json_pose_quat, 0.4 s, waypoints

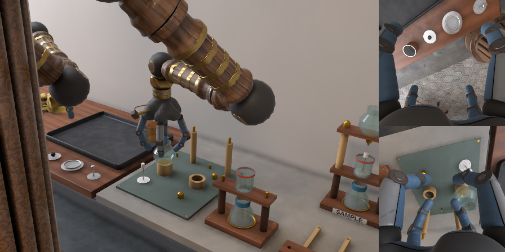R 548 -145 942, -1 -1 -100, 95 31 -1, 69, tips 0 -45 179, 45 0 179, 0 44 179, -45 0 179. L 560 332 995, 0 0 -100, 0 -100 0, 195, tips 0 110 179, 110 0 179, 0 -110 179, -110 0 179. Base. Camera -626 -664 1592, 86 31 -41, 35 -94 2
{"right": {"position": [0.548, -0.145, 0.942], "rotation": [0.001, -0.588, -0.809, 0.005], "gripper": 0.069, "thumb": [0.000, -0.045, 0.179], "index": [0.045, 0.000, 0.179], "middle": [0.000, 0.044, 0.179], "ring": [-0.045, 0.000, 0.179]}, "left": {"position": [0.560, 0.332, 0.995], "rotation": [0.001, -1.000, 0.000, 0.001], "gripper": 0.195, "thumb": [0.000, 0.110, 0.179], "index": [0.110, 0.000, 0.179], "middle": [0.000, -0.110, 0.179], "ring": [-0.110, 0.000, 0.179]}, "base": [0.000, 0.000, 0.000]}

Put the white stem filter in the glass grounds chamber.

{"right": {"position": [0.573, -0.057, 0.879], "rotation": [0.000, -0.610, -0.792, 0.000], "gripper": 0.070, "thumb": [0.000, -0.044, 0.179], "index": [0.044, 0.000, 0.179], "middle": [0.000, 0.045, 0.179]}}
